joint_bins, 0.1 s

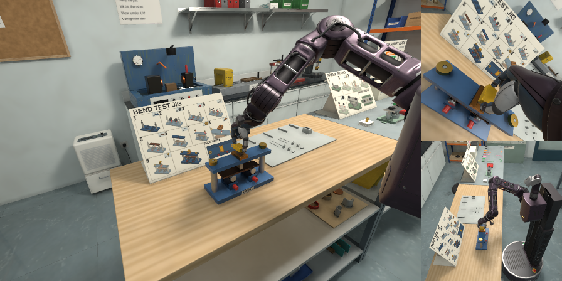R joints 123 6 -124 106 79 -67 117, 495 38 160, 0 2 -100, 96 -27 0, 23, tips 12 14 105, 12 61 105, 6 38 53, -9 36 47, -18 35 43. Torso joints 654. Base. Camera 115 511 472, 67 -61 -43, -69 -72 -6

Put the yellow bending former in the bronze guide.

127 128 128 128 127 128 129 24 128 128 128 128 128 128 128 128 128 128 128 128 128 128 128 128 128 128 128
